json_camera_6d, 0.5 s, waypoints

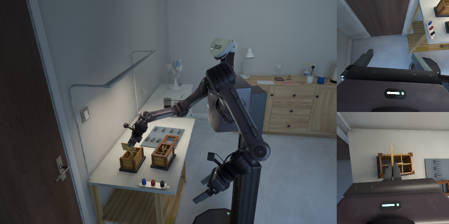R -256 217 1632, -43 60 67, 26 -63 73, 3. L 126 308 955, -62 62 48, 35 -32 88, 110. Base. Camera 1055, -4 -91 -41
{"right": {"position": [-0.256, 0.217, 1.632], "rotation": [-0.866, -0.486, -0.118, 0.256, -0.633, 0.731], "gripper": 0.003}, "left": {"position": [0.126, 0.308, 0.955], "rotation": [-0.697, -0.717, 0.015, 0.353, -0.325, 0.877], "gripper": 0.110}, "base": [0.000, 0.000, 0.000]}

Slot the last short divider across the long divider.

{"right": {"position": [-0.253, 0.227, 1.639], "rotation": [-0.865, -0.488, -0.121, 0.249, -0.625, 0.740], "gripper": 0.000}, "left": {"position": [0.126, 0.308, 0.956], "rotation": [-0.697, -0.717, 0.015, 0.353, -0.325, 0.877], "gripper": 0.110}, "base": [0.000, 0.000, 0.000]}
